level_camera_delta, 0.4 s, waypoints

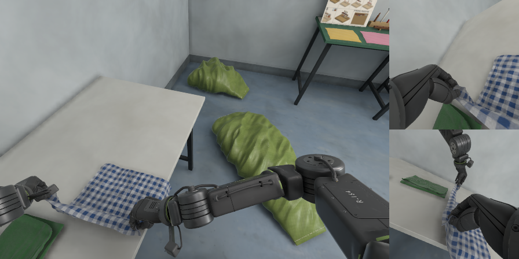R -150 532 116, -36 91 -21, -88 -26 39, 0, tips 12 42 101, 18 48 106, 3 47 106, -11 40 102, -24 42 92. L -442 527 199, -4 100 4, 64 6 -77, 0, tips 14 -37 102, 17 -48 106, 4 -45 103, -11 -42 103, -23 -43 92. Base. Head 0 49. Camera 1460, 0 75 66, 100 0 0

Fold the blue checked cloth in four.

R511504520486507518500t502505498i499490496m501495497r500501500l500500500 L511502524500497503500t500492497i500509497m500500500l500500500 B500500500
